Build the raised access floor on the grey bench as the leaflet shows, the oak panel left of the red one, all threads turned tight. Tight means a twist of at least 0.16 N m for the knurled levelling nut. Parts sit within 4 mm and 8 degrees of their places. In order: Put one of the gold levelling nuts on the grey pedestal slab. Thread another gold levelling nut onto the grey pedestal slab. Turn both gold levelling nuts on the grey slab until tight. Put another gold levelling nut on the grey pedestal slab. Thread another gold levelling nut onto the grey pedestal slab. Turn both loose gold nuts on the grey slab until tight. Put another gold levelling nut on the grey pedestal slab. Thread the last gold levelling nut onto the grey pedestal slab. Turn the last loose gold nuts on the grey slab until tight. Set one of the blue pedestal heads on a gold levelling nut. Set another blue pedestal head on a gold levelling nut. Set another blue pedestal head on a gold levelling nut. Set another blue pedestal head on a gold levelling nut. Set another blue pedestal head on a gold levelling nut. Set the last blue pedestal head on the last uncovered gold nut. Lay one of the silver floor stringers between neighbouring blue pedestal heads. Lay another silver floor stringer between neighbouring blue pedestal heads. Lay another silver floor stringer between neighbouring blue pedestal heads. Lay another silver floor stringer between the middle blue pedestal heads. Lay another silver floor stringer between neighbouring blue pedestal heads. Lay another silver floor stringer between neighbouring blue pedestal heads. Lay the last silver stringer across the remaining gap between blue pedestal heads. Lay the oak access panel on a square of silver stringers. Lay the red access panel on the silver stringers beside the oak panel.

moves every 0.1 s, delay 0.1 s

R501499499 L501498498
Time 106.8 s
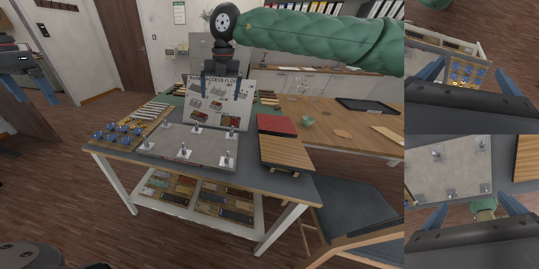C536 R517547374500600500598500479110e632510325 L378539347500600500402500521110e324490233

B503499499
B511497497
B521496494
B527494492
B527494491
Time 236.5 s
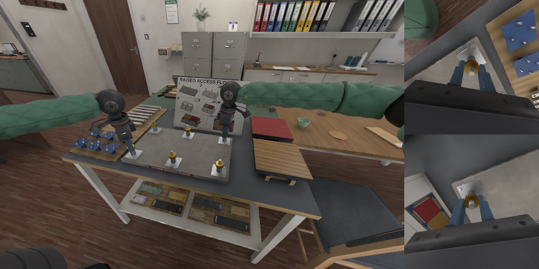C536 R530602388499600500455500411029e640534326 L421602363500600500456500590030e316549293

R501499498500554499500 L501499497499554500500
R501499498500555499500e494493503 L500499497499555500500
R501499498500553500500 L500498497500553500500
R501499498500553500500 L500498497499554500500e502498504
R501499498500553500500 L500498498499554500500
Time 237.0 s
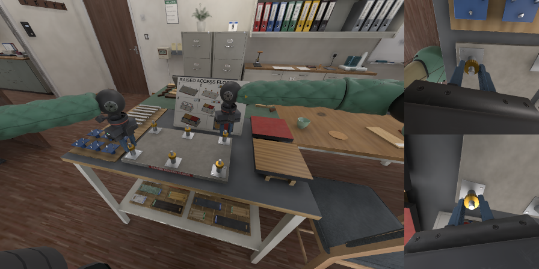C536 R530602388500600500401500489029e640530326 L420602363500600500550499586030e316549292

R501499498500554500500e494494503 L500498498500554500500
R501499498500554500500 L500498498500554500500
R501499498500554500500 L500498498500555501500
R501499498500553500500e493493503 L500498498500553501500
R501499498500553500500 L500498498500553500500e503496504
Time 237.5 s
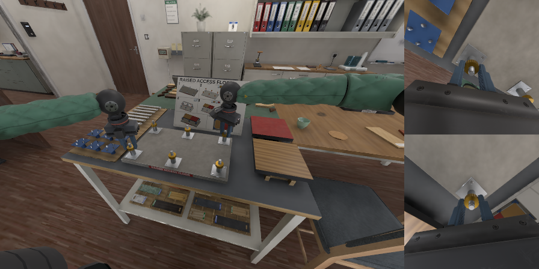C536 R530602388500600500436500577029e639526326 L420602363500600500600500504030e316549293

R501499498500554500500 L500499499500554501500
R501499498500549500500 L500499499500549501500
R501499498500531500500 L499498499500531500500
L499498499500512501500
L499498499500502501500
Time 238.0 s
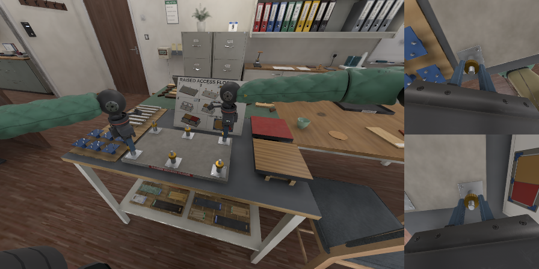C536 R530602388500600500516500599029e637522325 L421602364500600500569500427030e316549293

hold
L501498499500500500500
hold
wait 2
R501499498500494500511 L500498499500494500510
R500499498500485500500 L499498499500485501500
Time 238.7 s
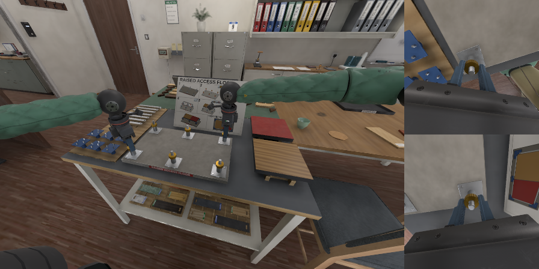C536 R530602388500600500518500598029e637522325 L421602364500600500567500426030e316549293

R500498499500468500500 L499498499500468501500
R500498499500452500500 L500499499500452500500
R501499499500444500500 L501499499500444500500
R501499499500442500500e499512504 L501499499500442500500
R501499499500443500500 L501498499500443500500
